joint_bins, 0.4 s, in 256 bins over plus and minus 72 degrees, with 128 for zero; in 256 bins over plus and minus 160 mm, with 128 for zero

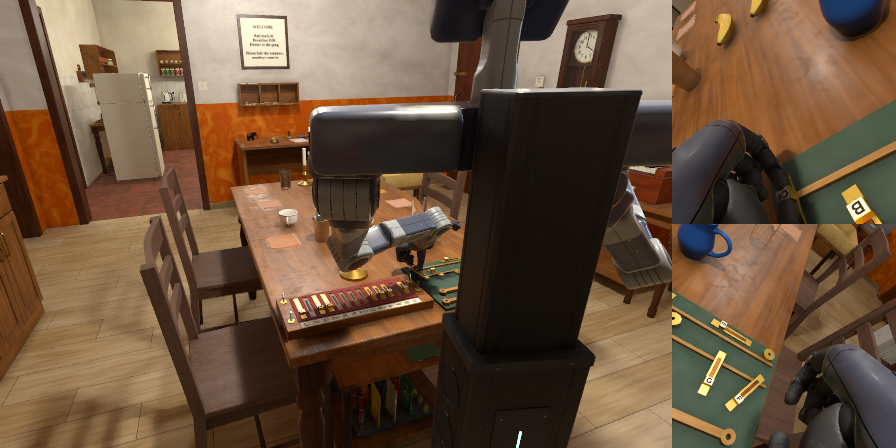R joints 72 51 -46 82 55 -83 -26, 498 -473 933, 0 0 -100, 99 15 0, 14, tips 17 27 107, 17 67 108, 6 44 74, -10 40 66, -21 40 59. L joints -12 48 -59 57 3 -81 82, 556 -55 779, -1 0 -100, -93 -35 1, 1, tips 18 -33 107, 19 -56 108, 7 -43 69, -10 -40 61, -21 -39 55. Torso joints 576. Base. Camera -535 271 1375, 93 -6 -36, -7 -100 -1

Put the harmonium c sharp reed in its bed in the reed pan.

128 128 128 128 128 128 128 35 128 128 128 128 128 128 128 128 128 128 128 128 128 128 128 135 129 128 145 130 118 118 1 128 128 128 128 128 128 128 128 126 128 128 126 127 127 126 128 128 128 128
